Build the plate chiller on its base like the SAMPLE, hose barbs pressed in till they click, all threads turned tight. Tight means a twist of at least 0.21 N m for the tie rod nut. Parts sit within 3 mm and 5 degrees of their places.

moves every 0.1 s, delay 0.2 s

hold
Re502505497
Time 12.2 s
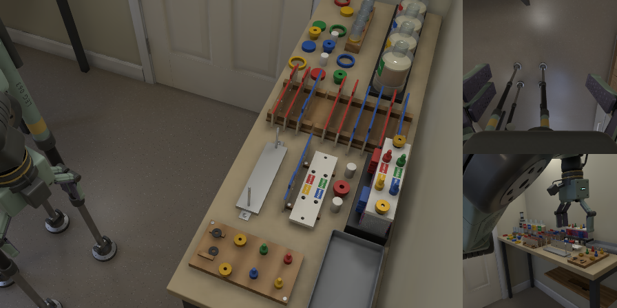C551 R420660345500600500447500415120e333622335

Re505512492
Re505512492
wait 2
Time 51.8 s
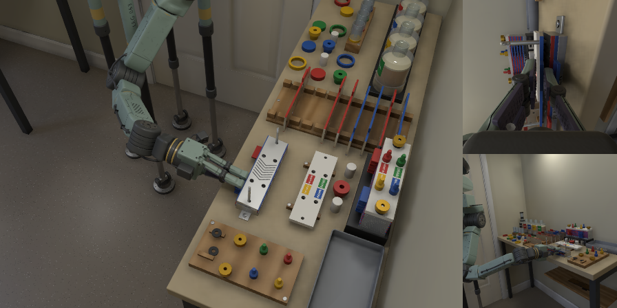C551 R500711402591517461484598507013e416727507

R491497504
R485495509500500501507
R493493519502500506500
R507492529505500512500e477482505
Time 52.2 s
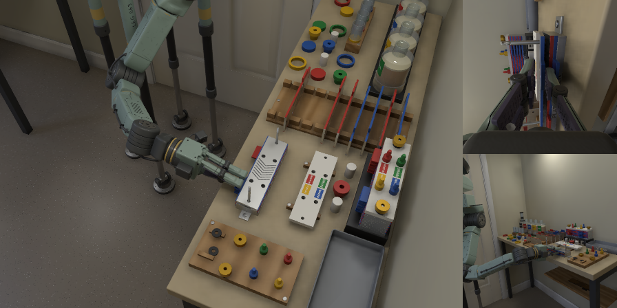C551 R499711402591518462484598507013e415727508

R516491537507500516500
R519490539507500517500
R521491538507499517500
R522491538508499518500
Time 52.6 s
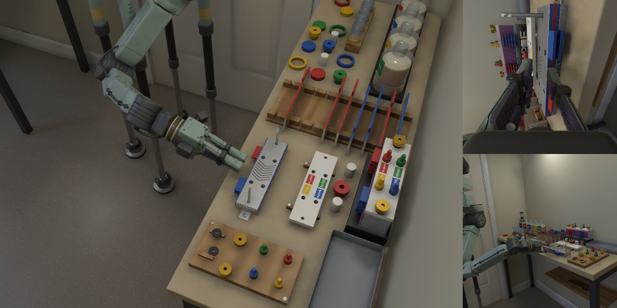C551 R500707414586534463469594514020e407721510

R522489539508500518500e487458463
R522489537508500517500e494456457
R525489537508499517500e505454449
R526488536507500517500e517450444
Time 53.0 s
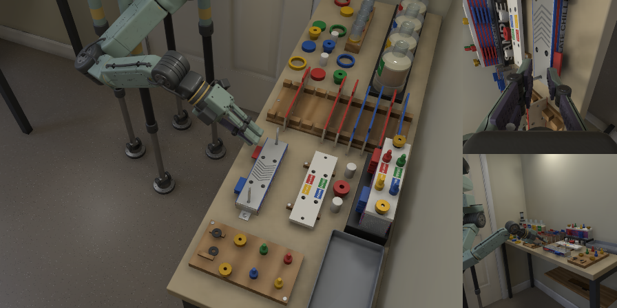C551 R509703431574560468445580523020e399706499

R527489535507500517500e529449442
R529491536508500517500e541449442
R529493536508500517500e550451447
R528494537508500518500e556452453
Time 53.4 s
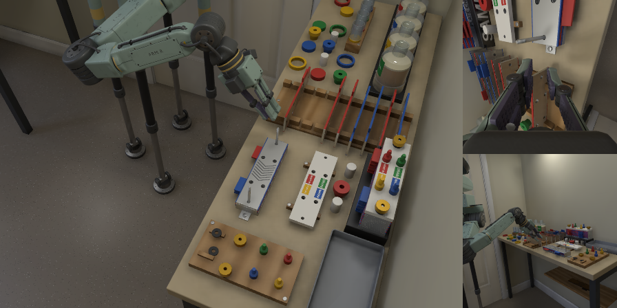C551 R521698447555580476426560531020e405684475

R526495537508500517500
R526496537508500517500
R526496538507499517500
R525497538507499517500e569470485
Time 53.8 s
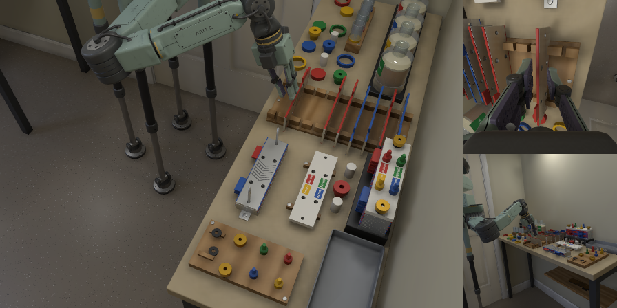C551 R533695463531594486414534537020e429663454

R521502532507500515500
R517507526506500512500e545480498
R509514515503500507500e521484500
R502518505e503494500
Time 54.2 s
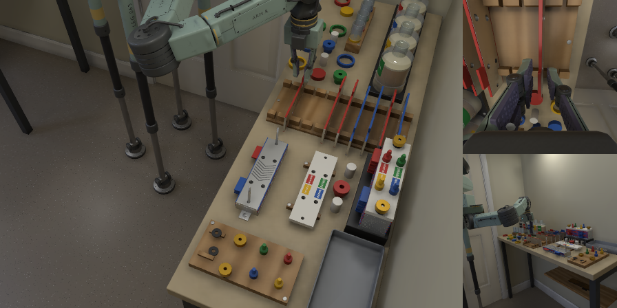C551 R544694479506600497408507539020e458651447

R500513500
R500504499
hold
hold
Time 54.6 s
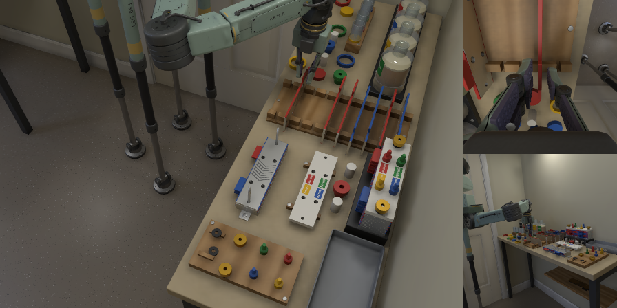C551 R546700483500600500408500540020e464647447

R500500500500500500480
hold
hold
hold
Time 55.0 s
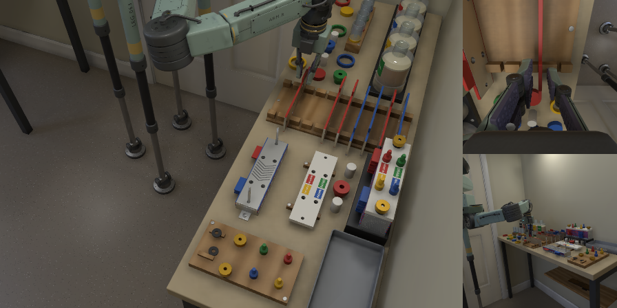C551 R546700483500600500408500539020e464648447

hold
hold
hold
hold
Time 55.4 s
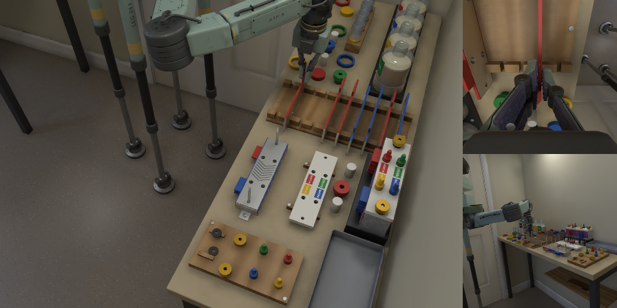C551 R546700483500600500408500539005e464647447

hold
Re501515498
Re505526498
Re506531498
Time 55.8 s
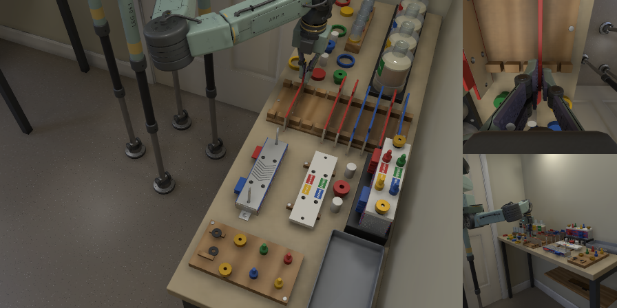C551 R546700483500600500408500539004e464648447

Re507532499
Re509532501
R500494500500500500500
R500484500
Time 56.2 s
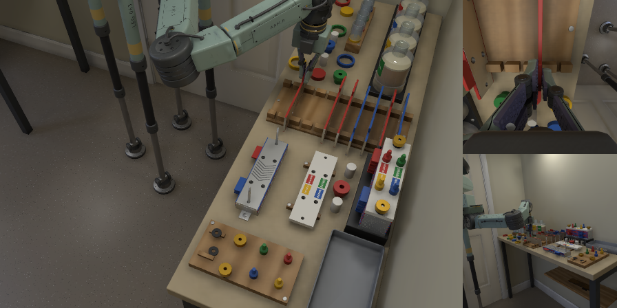C551 R546700482500600500408500539004e466660446

R499480497498500497500e500495500
R497483492496500492500
R494490486495500487500
R491494480494500484500
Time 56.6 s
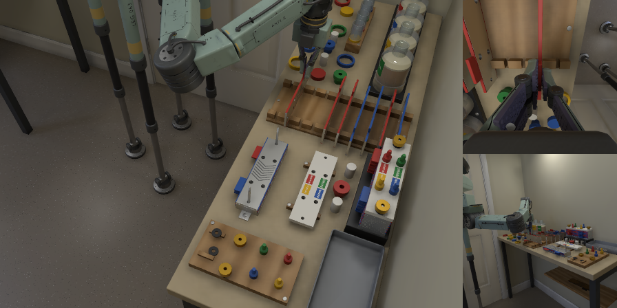C551 R546695482502600499408502539004e468663446

R490497476493500483500
R489498474493500484500
R487498473493500484500
R487498472492500483500
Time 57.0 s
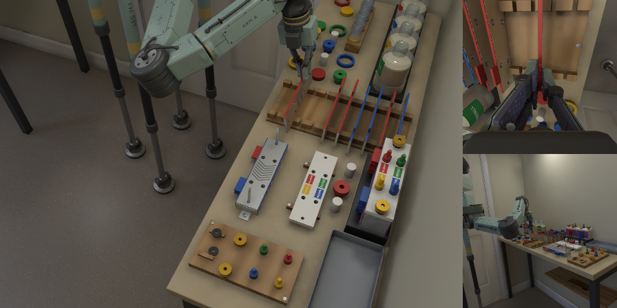C551 R543692474525596490411527538004e451669448

R486499471492500483500e452534527
R485499470493500483500e454538533
R484498469493500483500e459540538
R483498471493501483500e466542543
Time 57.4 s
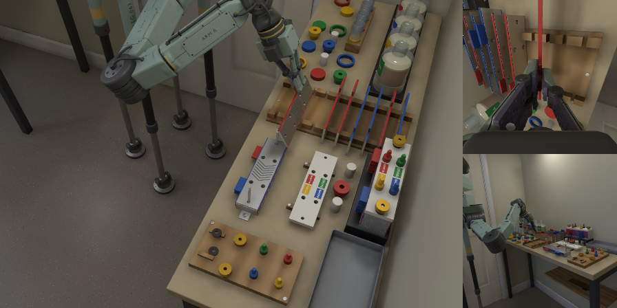C551 R537691462548585479421552533004e431683457

R482499473493501483500
R482500473493500483500
R482501475493500484500
R482502478493500484500
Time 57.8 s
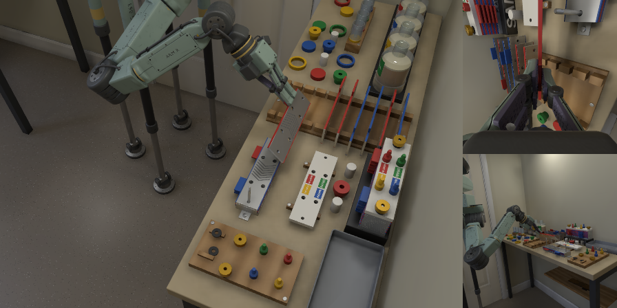C551 R529690448568567471439574527004e415703477

R482503480493500483500e503540553
R483504481493501483500e510538552
R484505482493501484500e518534547
R484505483493500484500e523531542
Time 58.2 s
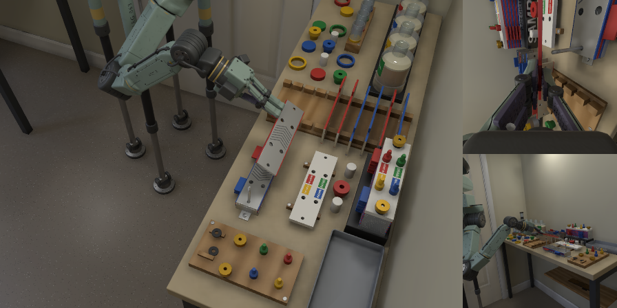C551 R521691438583544465460590517004e414722500

R485506484493500484500e527527537
R486506485493500484500e530524531
R489507488494500486500e528519524
R494508493496500491500e521512516
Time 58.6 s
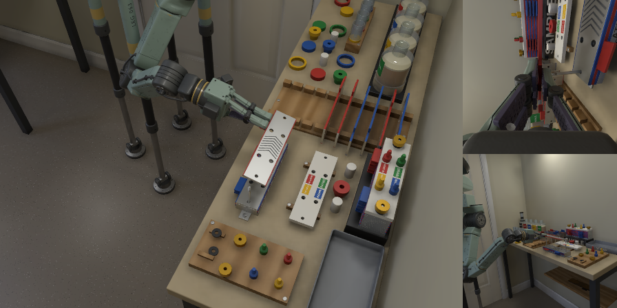C551 R514694431590518461484598507004e424736519

R498508497497500496500e513507510
R499509499499500498500
R500508499
hold
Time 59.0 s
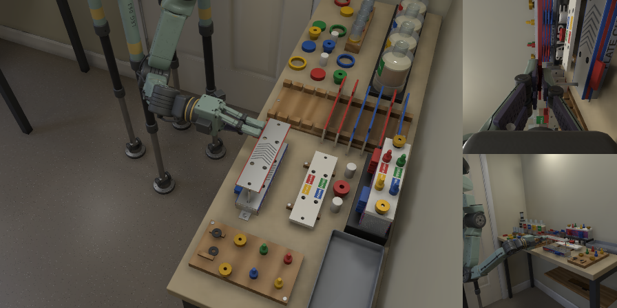C551 R511697427592501460499600500004e434742527

R500501501
hold
hold
R500505500500500501500
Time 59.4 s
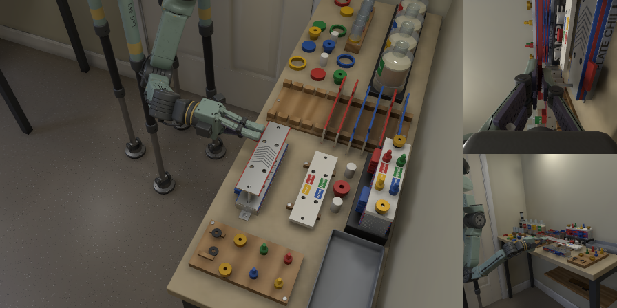C551 R511699427592500460500600500004e435743528

R500511500500500503500
R500516500502500508500
R501518500505500511500e491496493
R501519499507500509500e495498494
